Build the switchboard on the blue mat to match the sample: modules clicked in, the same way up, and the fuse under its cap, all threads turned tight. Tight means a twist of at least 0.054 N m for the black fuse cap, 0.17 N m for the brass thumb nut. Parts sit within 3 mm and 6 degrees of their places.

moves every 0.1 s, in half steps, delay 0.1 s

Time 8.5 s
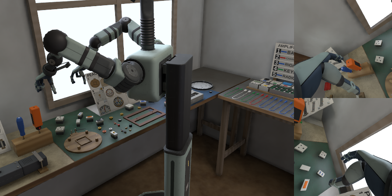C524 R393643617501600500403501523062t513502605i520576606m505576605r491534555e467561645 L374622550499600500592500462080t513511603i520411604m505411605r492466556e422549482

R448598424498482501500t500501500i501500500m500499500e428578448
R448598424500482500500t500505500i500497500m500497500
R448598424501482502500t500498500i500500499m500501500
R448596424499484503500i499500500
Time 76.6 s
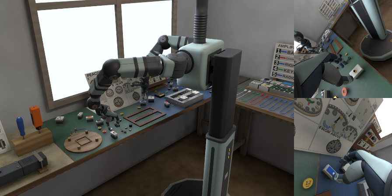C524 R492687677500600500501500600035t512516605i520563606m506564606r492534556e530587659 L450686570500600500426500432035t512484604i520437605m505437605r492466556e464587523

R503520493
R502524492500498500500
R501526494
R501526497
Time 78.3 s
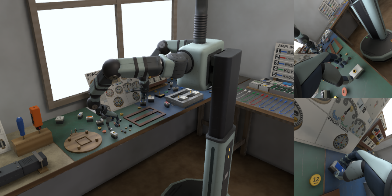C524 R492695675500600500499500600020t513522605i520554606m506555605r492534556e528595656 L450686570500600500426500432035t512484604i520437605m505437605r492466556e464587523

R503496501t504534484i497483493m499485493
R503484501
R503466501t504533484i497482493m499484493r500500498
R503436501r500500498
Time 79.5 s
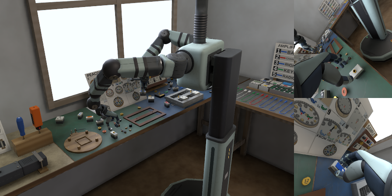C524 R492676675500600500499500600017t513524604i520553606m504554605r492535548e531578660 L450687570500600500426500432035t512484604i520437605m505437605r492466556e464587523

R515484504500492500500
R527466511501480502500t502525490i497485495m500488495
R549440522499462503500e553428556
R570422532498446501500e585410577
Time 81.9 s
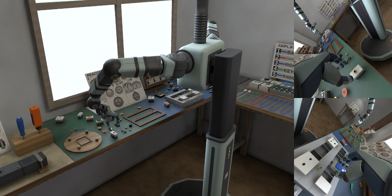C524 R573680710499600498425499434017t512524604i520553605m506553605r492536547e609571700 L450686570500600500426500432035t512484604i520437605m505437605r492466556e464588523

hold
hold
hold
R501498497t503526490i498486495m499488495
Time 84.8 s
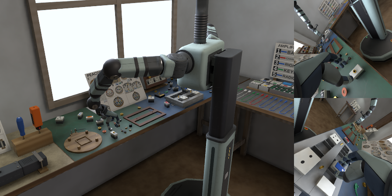C524 R571687710500600499425500434017t513524604i521553606m505553605r492536547e607577702 L450687570500600500426500432035t512484604i520437605m505437605r492466556e464588523

R502516499 L502498499
R503522498
R503524498t503525490i497486495
R503522498
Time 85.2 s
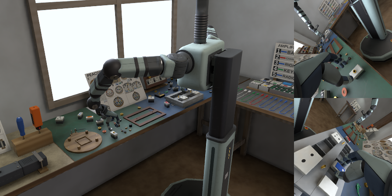C524 R571690710500600499425500434017t513524604i520552605m505553605r492536547e606580703 L450686570500600500426500432035t512484604i520437605m505437605r492466556e464588523

R503520498t503527489m500489495
R502518499t504530487i497484494m499488495
Rt504532486m499488495
Rm499486494
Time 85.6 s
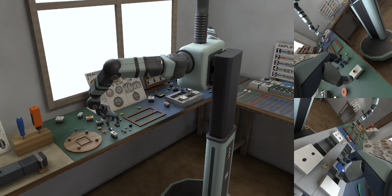C524 R571691709500600499425500434016t513523604i519552605m505552604r492536547e606581703 L450686570500600500426500432035t512484604i520437605m505437605r492466556e464588523

R503514501t504533484i499483493
hold
Rt503526490i498487495m499489495
R504510499t500509498i498495499m499497499 L503500498
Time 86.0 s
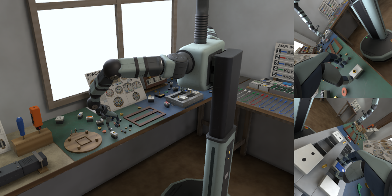C524 R571692709500600499425500434016t513523604i521551605m506552604r492536547e606581703 L450687570500600500426500432035t512484604i520437605m505437605r492466556e464588523

R504504499t499500500i499501500m500501500 L505500494
R504500499i499501500 L505500494500498500500
R504498499t499500500i498501500m500501500 L505500494
R504496499i498501500m500501500
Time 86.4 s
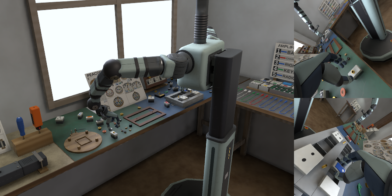C524 R571691709500600499425500434020t513521604i519553605m506554604r492536547e606581703 L450687568500600500427500432035t512484604i520437605m505437605r492466556e464588521

R502494499t500498500i499503500m500503500
R502486499t500495500i500507500m500506500r500499502
R502472499t500497500m500506501r500498505
R503448498i501504500m500504501r500498505
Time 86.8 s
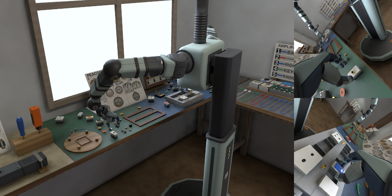C524 R572688710500600499425500434029t512517604i519560605m505559605r492535549e606578702 L451687568500600500427500432035t512484604i520437605m505437605r492466556e464588521

R502432499r500499505e517448486
R501438497i501500500r500500504e519454485
R502456496e506466488
R503478498500500500500
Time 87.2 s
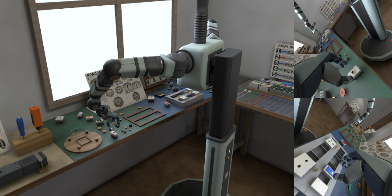C524 R572676709500600499424500435031t512517604i520561605m505561605r492534555e609568699 L451687568500600500427500432035t512484604i520437605m505437605r492466556e464588521

hold
hold
hold
R502498499 L502506496
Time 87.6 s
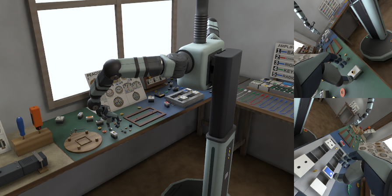C524 R572676709500600499424500434031t512517604i520561605m505561605r492534555e609567699 L451687568500600500427500432035t512484604i520437605m505437605r492466556e464588521

L502514496
L502526496500498500500
L501532494
L501528494
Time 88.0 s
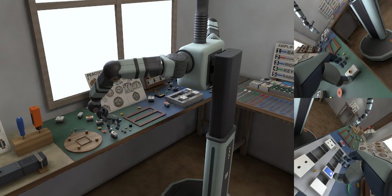C524 R572675709500600499424500434031t512517604i520561605m505561605r492534555e609567699 L451692568500600500428500431035t512484604i520437605m505437605r492466556e464591523

L502520496
hold
L502502499
hold
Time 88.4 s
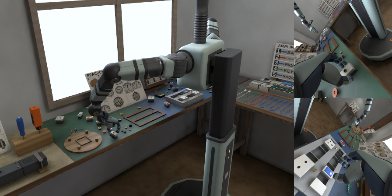C524 R572675709500600499424500434031t512517604i520561605m505561605r492534555e609567699 L451695568500600500428500431035t512484604i520437605m505437605r492466556e464592523

Lt500496500i500503500m500503500
Lt500493500i500506500m500507500
Lt500490500i500509500m500510500
Lt500497500i500502500m500501500
Lt501486497i499506499m500506498r500500498
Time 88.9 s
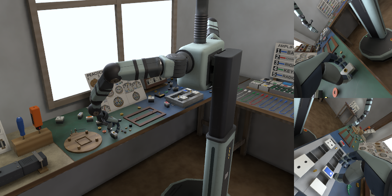C524 R572676709500600499424500434031t512517604i520561605m505561605r492534555e609567699 L451695568500600500428500431021t512477605i520444605m505444605r492466556e463592524

Lt503475490i498511496m499511495
Lt504468485i498517494m499516493r500500497
Lt504471486
L502492499t503471486i498518494m499517493r500500498
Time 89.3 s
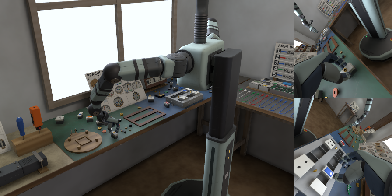C524 R572676709500600499424500434031t512517604i520561605m505561605r492534555e609567699 L451695568500600500428500431016t513473604i520444605m505444605r492466553e463592523

L502480499r500500498
L502456499r500500498
L503428498e511462473
L502420499t503470485r500500498
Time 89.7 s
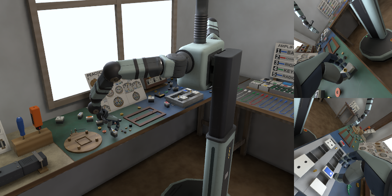C524 R572676709500600499424500434031t512517604i520561605m505561605r492534555e609567699 L451688568500600500428500431016t513474604i519445605m504445605r492466551e465587520

L502434499
L502460499
Lr500499498
hold
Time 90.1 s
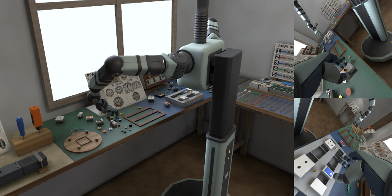C524 R572675709500600499424500434031t512517604i520561605m505561605r492534555e609567699 L451676568500600500428500431016t513474604i519445605m504445605r492466549e467582517

L501500497
hold
R501498504500508500500t500497500i500504500m500504500 Lr500499499
R496498515500522500500t500493500i500507500m500507500 L502498499
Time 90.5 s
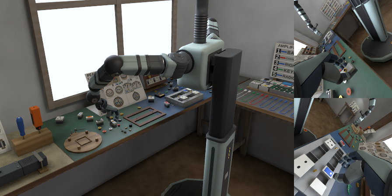C524 R572676710500600499424500435031t512517604i520561605m505561605r492534555e610567699 L451677567500600500428500431016t513474604i519445605m504445605r492465548e467582517

R488498535500546500500t500490500i500510500m500510500
R483498556500572500500t500489500i500511500m500510500
R477498569500590500500m500507500
R475498576500598500500i500504500
